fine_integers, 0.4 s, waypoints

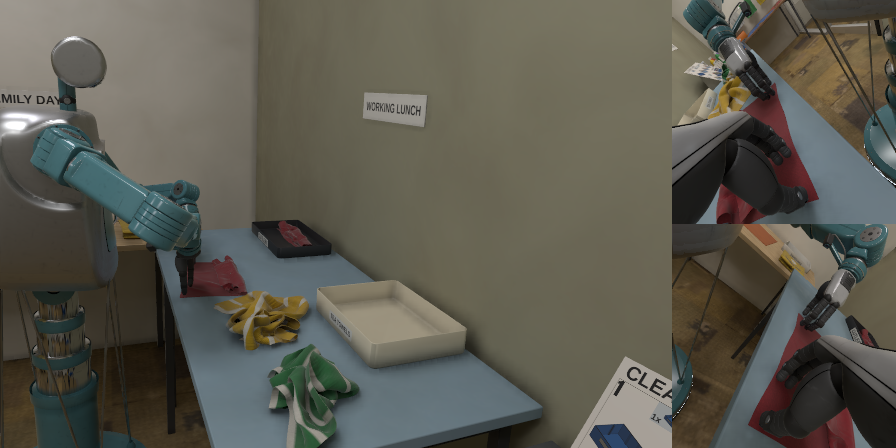R 320 -99 21, 0 0 -100, 21 98 0, 42, tips 15 18 124, 21 75 125, 4 75 125. L 352 129 21, 0 1 -100, -3 100 1, 41, tips 15 -19 124, 21 -75 125, 4 -75 125. Base. Camera 165 -1489 551, 38 89 -24, 92 -38 5
32012,-9877,2079,-3258,-31245,-39,4207,1502,1815,12446,2119,7519,12538,423,7525,12543,35191,12931,2136,-543,31401,92,4137,1486,-1866,12396,2078,-7492,12511,383,-7513,12545,0,0,0

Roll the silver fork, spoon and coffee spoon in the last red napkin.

31968,-9866,1515,-3274,-31243,-46,4188,1495,1828,12447,2117,7587,12534,422,7516,12546,35163,12957,1567,-574,31391,104,4168,1497,-1842,12398,2076,-7501,12509,381,-7525,12544,14,9,0
